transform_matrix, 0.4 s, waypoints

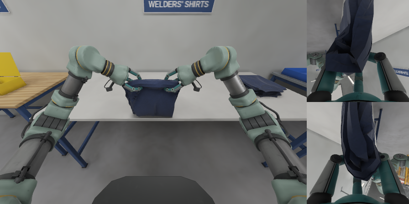R 586 -66 265, 41 68 -61, -75 63 21, 7, tips 0 -8 145, 18 10 149, -6 0 146. L 585 70 267, 41 -68 -61, 74 64 -21, 5, tips 0 9 146, 15 -9 148, -6 1 146. Base. Head 0 36. Camera 115 0 496, 81 0 -59, 0 -100 0
right matrix: -0.525 -0.746 0.409 0.586 -0.367 0.632 0.683 -0.066 -0.768 0.208 -0.605 0.265; gripper: 0.007; thumb: 0.000 -0.008 0.145; index: 0.018 0.010 0.149; middle: -0.006 0.000 0.146
left matrix: -0.528 0.741 0.415 0.585 0.363 0.638 -0.679 0.070 -0.768 -0.208 -0.606 0.267; gripper: 0.005; thumb: 0.000 0.009 0.146; index: 0.015 -0.009 0.148; middle: -0.006 0.001 0.146
base: 0.000 0.000 0.000
head: 0.001 0.622

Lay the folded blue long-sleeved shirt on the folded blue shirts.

right matrix: -0.652 -0.698 0.296 0.579 -0.369 0.633 0.681 -0.066 -0.662 0.335 -0.670 0.366; gripper: 0.014; thumb: 0.000 0.009 0.135; index: -0.012 -0.007 0.128; middle: 0.019 -0.011 0.128
left matrix: -0.654 0.694 0.302 0.578 0.364 0.639 -0.678 0.071 -0.663 -0.333 -0.670 0.366; gripper: 0.014; thumb: 0.000 -0.008 0.135; index: -0.014 0.008 0.128; middle: 0.019 0.011 0.128
head: 0.002 0.622
